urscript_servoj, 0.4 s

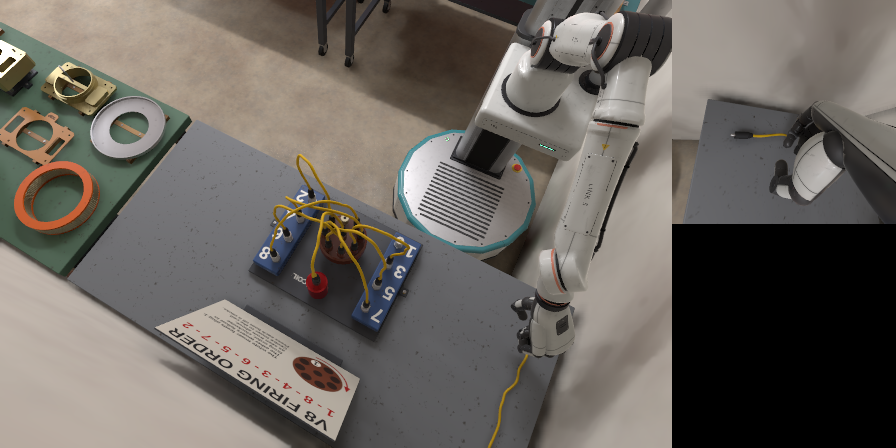R joints -15 39 88 -148 -38 131, 692 213 80, -4 -24 -97, 56 80 -22, 13, tips 24 42 155, 25 92 156, 9 62 105, -14 57 94, -30 56 84. Torso joints 564. Base. Camera 1029 -134 1129, -32 -17 -93, -46 89 -1
servoj([-0.2592, 0.6875, 1.5339, -2.5863, -0.6573, 2.2800])
rq_move(230)
set_thumb([0.024, 0.042, 0.155])
set_index([0.025, 0.092, 0.156])
set_middle([0.009, 0.062, 0.105])
set_ring([-0.014, 0.057, 0.094])
set_little([-0.030, 0.056, 0.084])
set_torso([0.564])
set_base([0.000, 0.000, 0.0000])

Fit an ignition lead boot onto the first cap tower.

servoj([-0.2008, 0.9690, 1.1298, -2.1567, -1.2961, 2.3100])
rq_move(231)
set_thumb([0.024, 0.043, 0.155])
set_index([0.025, 0.091, 0.156])
set_middle([0.009, 0.062, 0.106])
set_ring([-0.014, 0.057, 0.093])
set_base([0.000, 0.000, 0.0001])
